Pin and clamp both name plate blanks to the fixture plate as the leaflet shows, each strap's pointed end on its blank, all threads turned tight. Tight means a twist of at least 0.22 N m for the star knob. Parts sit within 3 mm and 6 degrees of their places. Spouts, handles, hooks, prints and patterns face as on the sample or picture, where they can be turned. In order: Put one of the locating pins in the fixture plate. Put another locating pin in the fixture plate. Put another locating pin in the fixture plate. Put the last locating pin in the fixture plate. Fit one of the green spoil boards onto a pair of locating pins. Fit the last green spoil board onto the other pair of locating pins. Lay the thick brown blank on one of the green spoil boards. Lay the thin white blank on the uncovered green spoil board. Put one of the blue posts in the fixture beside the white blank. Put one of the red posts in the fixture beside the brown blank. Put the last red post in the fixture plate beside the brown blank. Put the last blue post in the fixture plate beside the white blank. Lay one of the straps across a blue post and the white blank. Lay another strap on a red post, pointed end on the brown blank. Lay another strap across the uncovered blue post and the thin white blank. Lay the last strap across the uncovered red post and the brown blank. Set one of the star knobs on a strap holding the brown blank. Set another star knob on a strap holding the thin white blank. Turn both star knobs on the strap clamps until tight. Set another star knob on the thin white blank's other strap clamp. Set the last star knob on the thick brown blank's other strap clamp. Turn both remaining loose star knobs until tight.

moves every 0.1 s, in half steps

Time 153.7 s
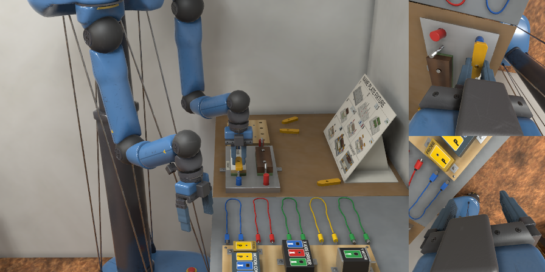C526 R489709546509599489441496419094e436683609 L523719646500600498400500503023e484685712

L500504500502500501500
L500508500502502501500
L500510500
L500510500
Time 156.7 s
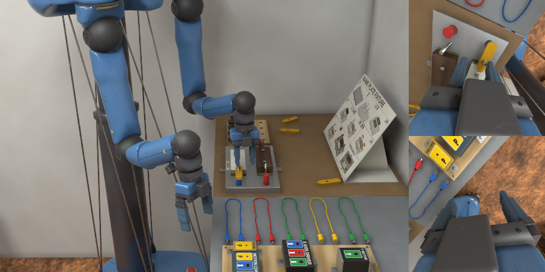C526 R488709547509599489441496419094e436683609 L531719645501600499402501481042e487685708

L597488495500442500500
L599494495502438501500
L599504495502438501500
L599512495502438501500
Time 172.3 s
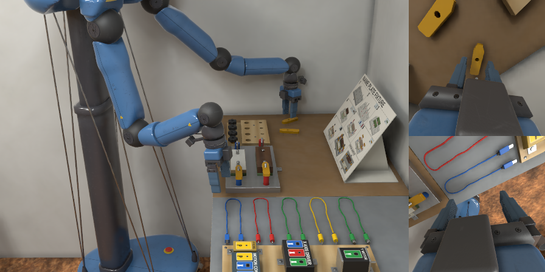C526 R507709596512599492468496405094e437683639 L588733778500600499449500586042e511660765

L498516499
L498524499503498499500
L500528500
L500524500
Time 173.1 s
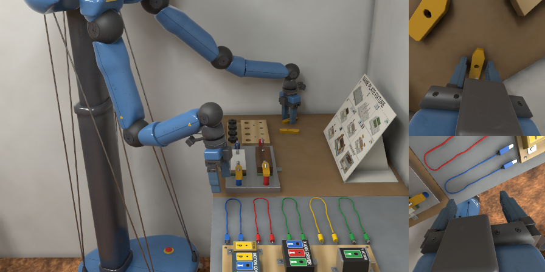C526 R507709596512599492468496405094e437683639 L588740778500600500448500585042e512659765

L500500500
hold
hold
L500500500
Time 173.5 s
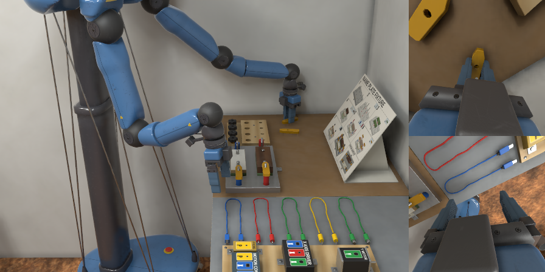C526 R507709596512599492468496405094e437683639 L588740778500600500448500585023e513659765

hold
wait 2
L497488497500498500500
L491476490500496500500
L476468469500488500500
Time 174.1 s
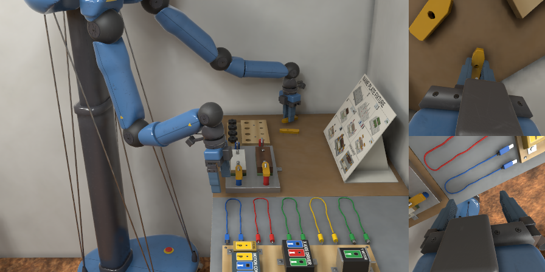C526 R507710596512599492468496405094e437683639 L588738777500600500447500585023e511661764

L457466446500480500500
L443470429500474500500
L434474419500472500500
L432478414499470502500
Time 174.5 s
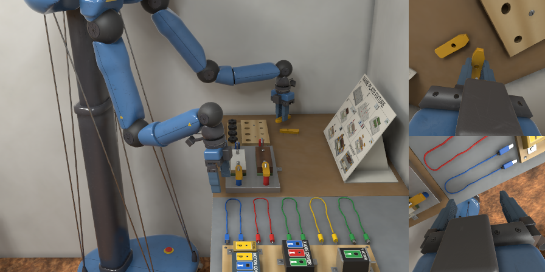C526 R507709595512599492468496405094e438683639 L576731763501600501432500574023e496672757

L432480414499470502500
L432480414499470502500
L432480414499470502500
L432480414500470500500
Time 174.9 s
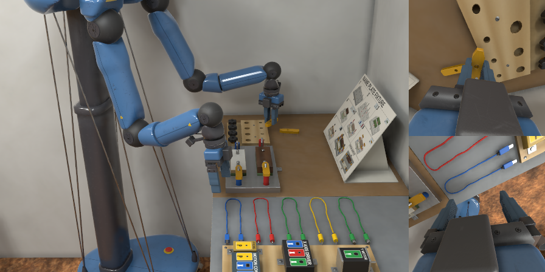C526 R507709596512599492468496405094e438683639 L562727744500600501418500557023e483679751

L432480414500470500500
L432480414499470502500
L432480414499470502500
L432480414499470502500
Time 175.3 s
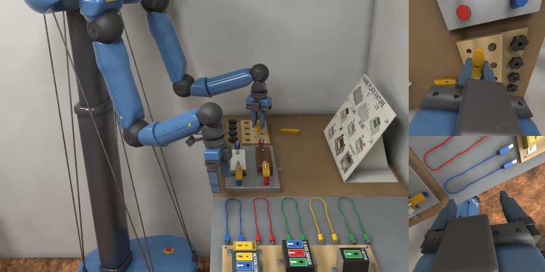C526 R507709595512599492468496405094e437683639 L547722725500600501407500537023e472682747

L433480412498470499500
L433482412498470499500
L434482414498472499500
L441488424498474499500
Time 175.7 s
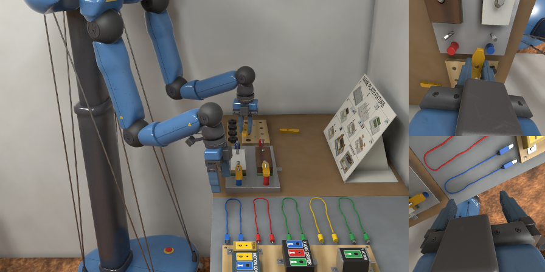C526 R507709595512599492468496405094e438683639 L532718706501600501401501516023e466683744

L452494437497478501500
L470504462499486502500
L485512483501492503500
L496510494
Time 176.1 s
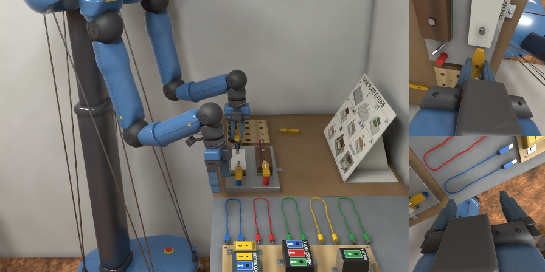C526 R507709595512599492468496405094e437683639 L525719697500600501400500504023e464684743

hold
L500500500
hold
hold
L500504500
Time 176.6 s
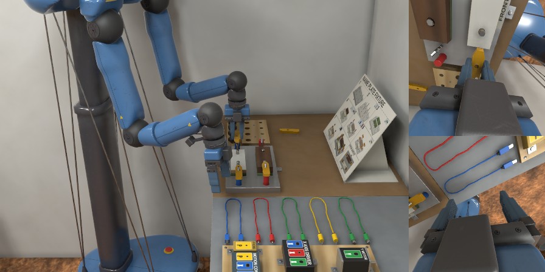C526 R507709595512599492468496405094e437683639 L525719697500600501400500504023e464684743

L500508500499500502500
L500510500
L500510500
L498510499
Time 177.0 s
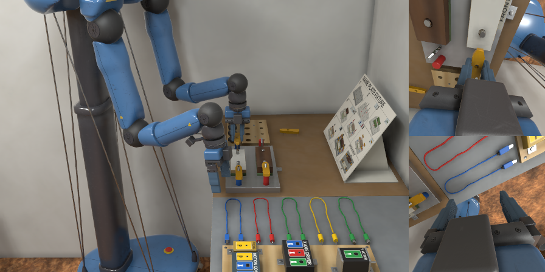C526 R507709596512599492468496405094e437683639 L525722697499600500400499504023e464684743

L498508499
L500508500
L500510500
L500510500
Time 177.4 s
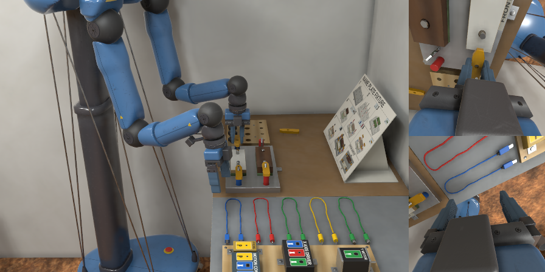C526 R507709595512599492468496405094e437683639 L525724697499600500400499504023e463684743

L500510500
L500510500
L499510502
L499510502
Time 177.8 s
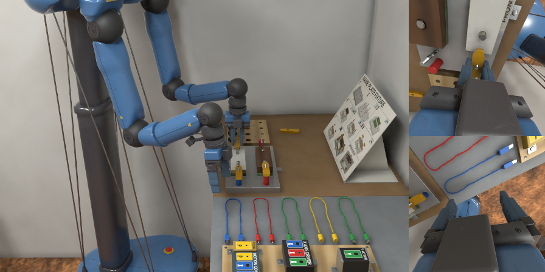C526 R507709595512599492468496405094e437683639 L525727697499600500400499504023e463684744

L500508500
L500508500
L500508500500500500513
hold
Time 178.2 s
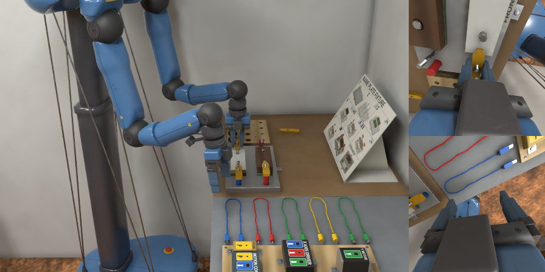C526 R507709595512599492468496405094e437683639 L525728697499600500400499504023e463684744

hold
hold
hold
hold
hold
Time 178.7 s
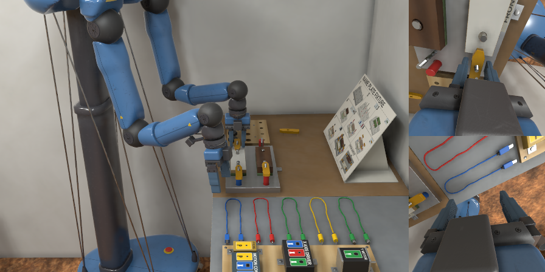C526 R507709595512599492468496405094e437683639 L525728697499600500400499504036e463684744

hold
hold
L500486500
L502472501500496500506
L513462512499484497500
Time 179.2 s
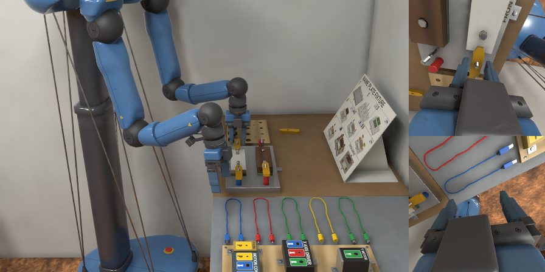C526 R507709595512599492468496405094e437683639 L526724697499600500400499501036e463684743

L525460523500474500500
L539474538500468500500
L550492547500464500500
L553504550500464500500
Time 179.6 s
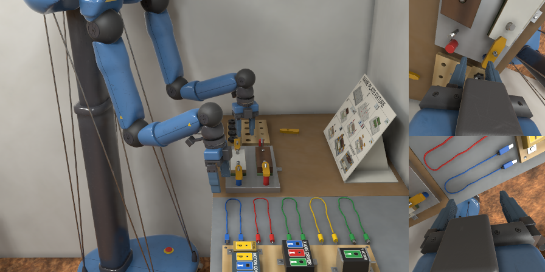C526 R507709595512599492468496405094e437683639 L535720706499600500403499476042e467683743

L554510548500464500500
L554512548501464498500
L553514550501464498500
L551514549502464501500
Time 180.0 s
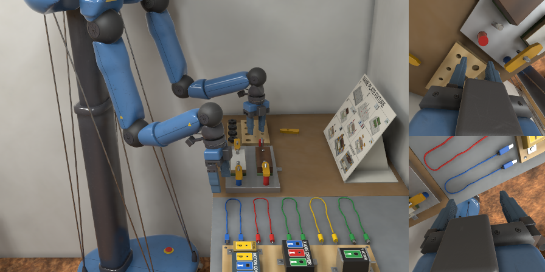C526 R507709595512599492468496405094e437683639 L546723717499600500413499450042e473682745

L554512548500464500500
L553514550501464498500
L553514550501464498500
L553512550500464500500
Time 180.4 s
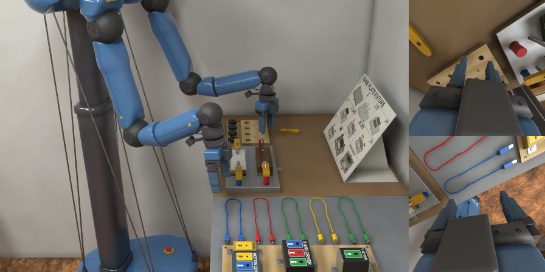C526 R507709595512599492468496405094e437683639 L558726728500600499430499429042e480680746

L553512550500464500500
L554514548501464498500
L554514548501464498500
L553512550501464498500
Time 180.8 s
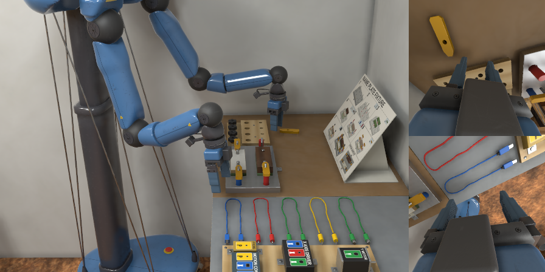C526 R507709595512599492468496405094e437683639 L570730739500600499452499412042e490676748

L551512549500464500500
L552514547500464500500
L548512546501466498500
L538508535501476498500
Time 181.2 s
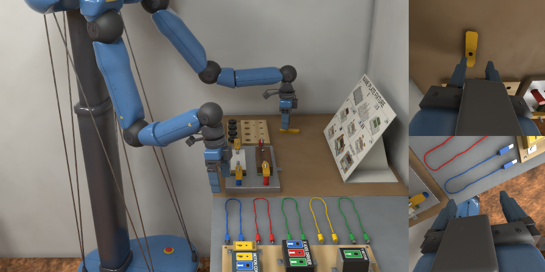C526 R507709596512599492468496405094e437683639 L581733749500600499477499403042e500670752

L525506523500486500500
L511502511500492500500
hold
hold
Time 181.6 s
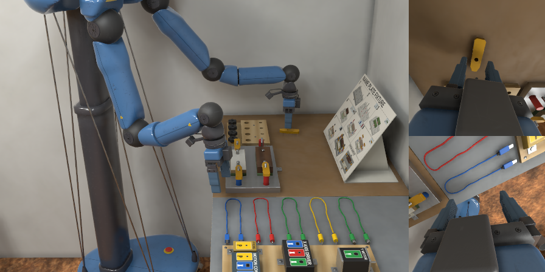C526 R507709596512599492468496405094e437683639 L583733751500600499482499402042e504667753

hold
L500500500
L500504500
L500510500
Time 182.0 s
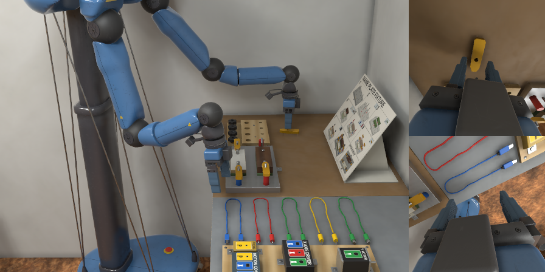C526 R507709596512599492468496405094e437683639 L583734751500600499482499402042e503667753

L499518502502500501500
L501526503
L500528500
L500520500
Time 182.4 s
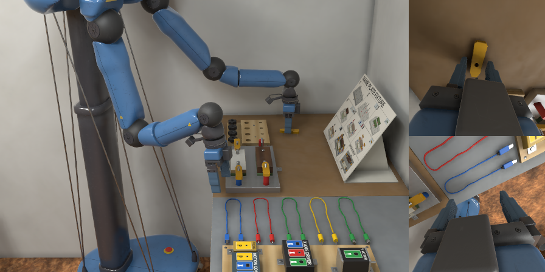C526 R507709595512599492468496405094e437683639 L583739751500600500482500402042e505667753

L500510500
L500504500501500498500
L500500500
hold
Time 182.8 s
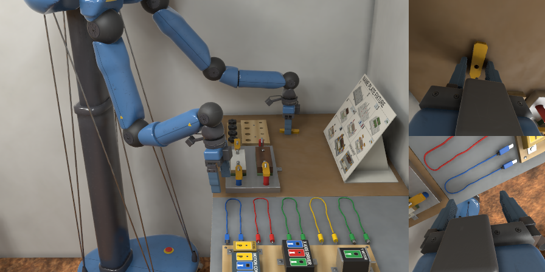C526 R507709596512599492468496405094e437683639 L583740751500600501482501402042e504667753

L500498500500500500469
L500500500
hold
L500500500
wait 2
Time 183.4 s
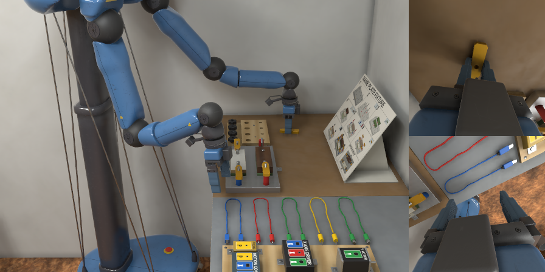C526 R507709596512599492468496405094e437683639 L583740751500600501482501402023e505666753

hold
hold
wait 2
L498488499500496500500
L494476493500488500500
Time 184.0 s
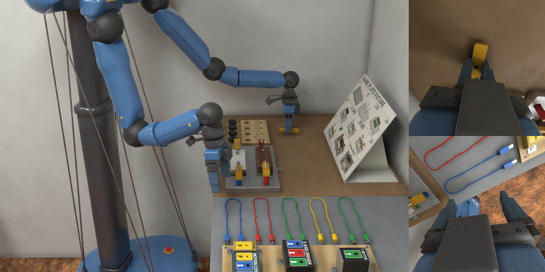C526 R507710596512599492468496405094e437683639 L583739751500600501484501401023e504667753

L483464473500470500500
L470458453500454500500
L459460436500442500500
L454464427499438502500
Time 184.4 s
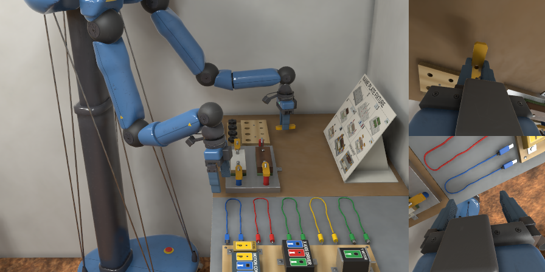C526 R507709596512599492468496405094e437683639 L576730740500600501521501402023e498671749

L452466426499436502500
L452468426500434500500
L453468425500432500500
L451468424499432502500
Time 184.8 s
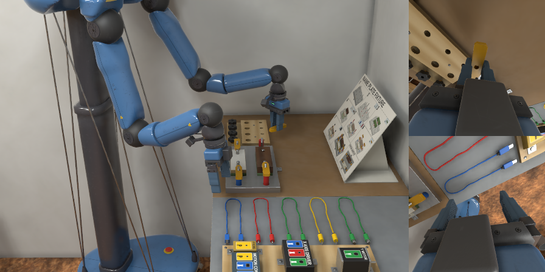C526 R507709596512599492468496405094e437683639 L566723723500600501565501424023e490675744

L451468424499434502500
L453468425500434500500
L453468425500434500500
L453472425499436502500
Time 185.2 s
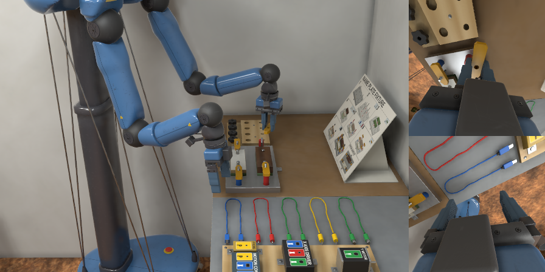C526 R507709595512599492468496405094e438683639 L555716706500600501593501464023e485677738

L458480433499444502500
L466490445500454500500
L479504467500468500500
L490514487498482499500
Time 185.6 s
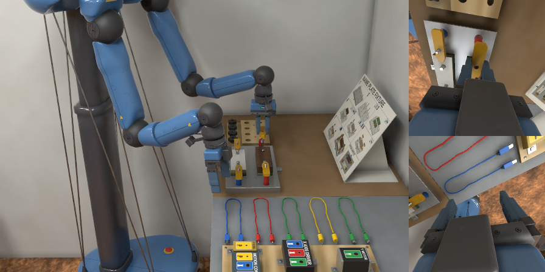C526 R507710595512599492468496405094e437683639 L549715696499600501600501494023e483677735

L497512497498492499500
hold
hold
hold
hold
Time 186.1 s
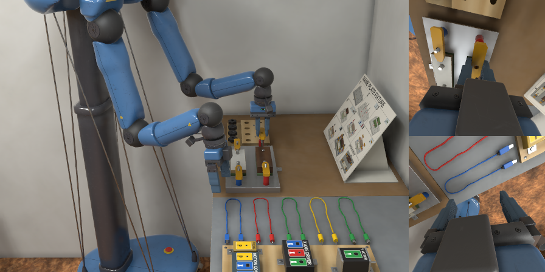C526 R507709596512599492468496405094e437683639 L549716696499600500600501496023e482677735

L500504500
L501508503
L499510502
L500510500
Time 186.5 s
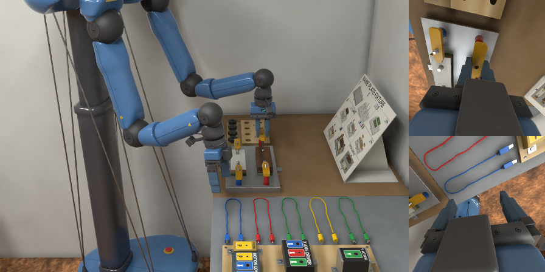C526 R507709595512599492468496405094e437683639 L549718696499600500600501496023e482677735

L500510500
L500508500
L500508500
L500510500
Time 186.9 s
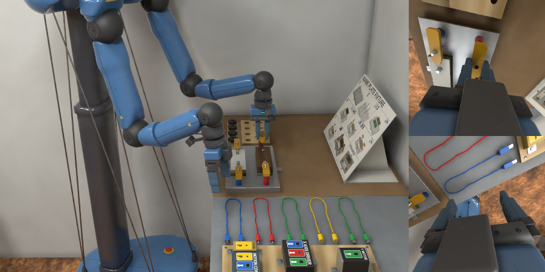C526 R507709595512599492468496405094e437683639 L549720696499600500600501496023e482677735

L500510500
L500510500
L500510500
L500510500
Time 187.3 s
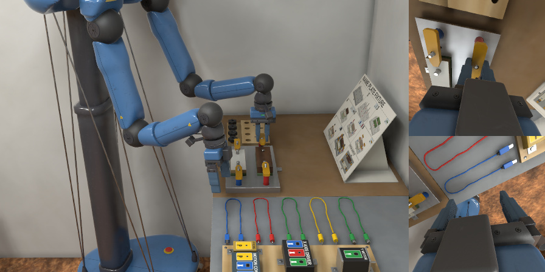C526 R507709596512599492468496405094e437683639 L549723696499600500600501496023e481678735

L500510500
L500510500
L500510500
L500508500500500500513
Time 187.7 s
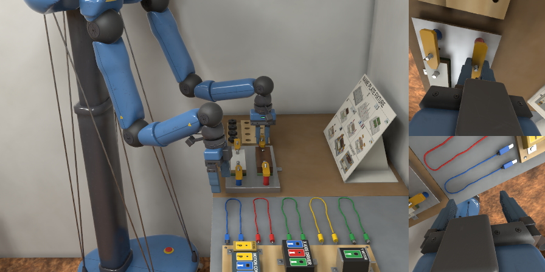C526 R507709596512599492468496405094e437683639 L549725696499600500600501496023e481678736

hold
hold
hold
hold
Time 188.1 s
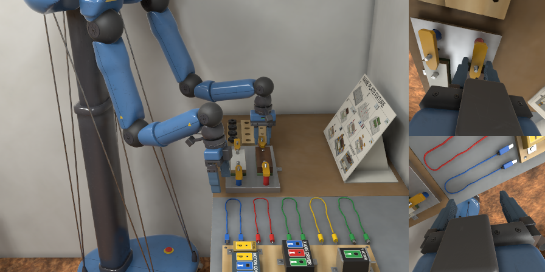C526 R507710595512599492468496405094e437683639 L549726696499600500600501496036e481678736

hold
hold
hold
L498486499
L498474504500504500508
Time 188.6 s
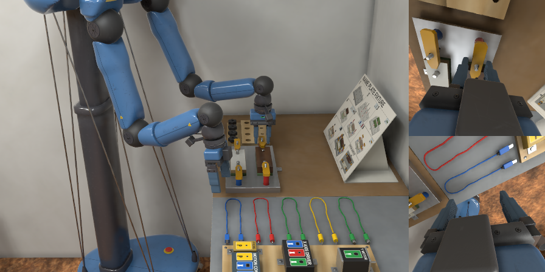C526 R507709595512599492468496405094e437683639 L549724696499600500600501495036e481678736

L494466515500520500500
L488468530500538500500
L478480549500552500500
L472494564500560500500
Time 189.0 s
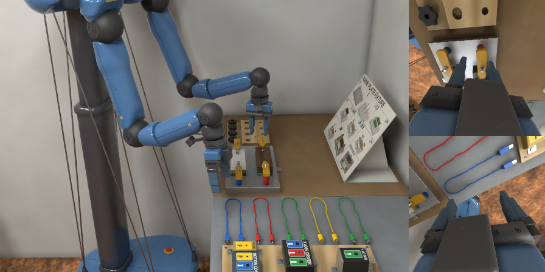C526 R507710595512599492468497405094e437683639 L546718704500600500594500465044e478679739

L468504571500562500500
L471510570500562500500
L469514570502564501500
L469516570502564501500
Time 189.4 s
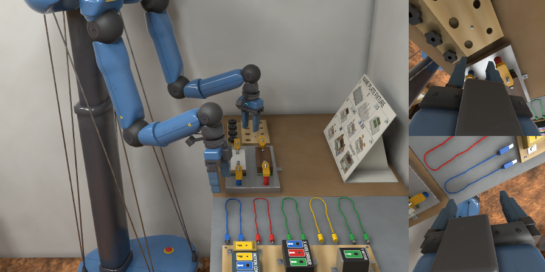C526 R507709596512599492468496405094e437683639 L539721720500600500567500426044e468683746

L469514570500564500500
L469514570500564500500
L471514570502564501500
L471516570502564501500
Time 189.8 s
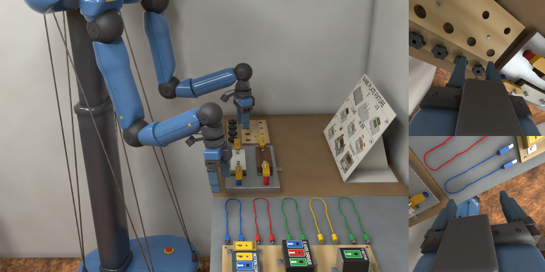C526 R507709596512599492468496405094e437683639 L532724735500600500524500403044e458685752

L469516570500564500500
L470514568500564500500
L472512564500560500500
L474512558503554499500
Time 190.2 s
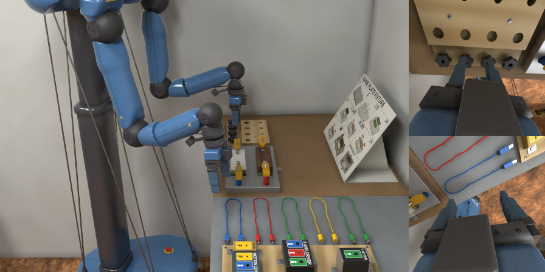C526 R507709596512599492468496405094e437683639 L526727750500600499479500402044e449686754

L480510544503540499500
L489506528500524500500
L497502514500510500500
hold
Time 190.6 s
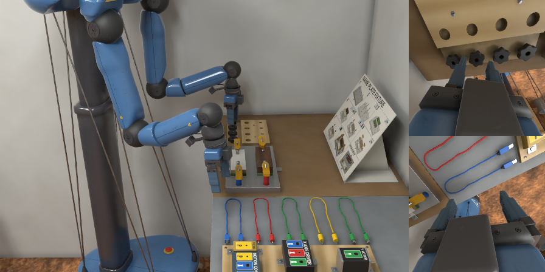C526 R507709596512599492468496405094e437683639 L524728755500600500464500407044e445685754

L500500500502500501500
hold
hold
L498508499
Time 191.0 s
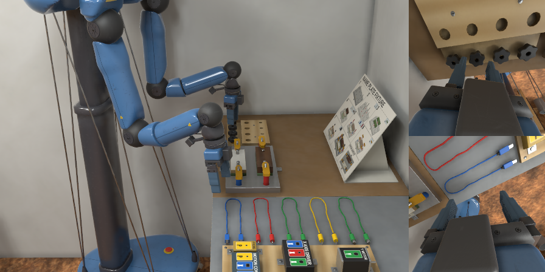C526 R507709595512599492468496405094e437683639 L524728755500600500464500407044e445685754

L498518499
L497528501
L499534502
L499530502
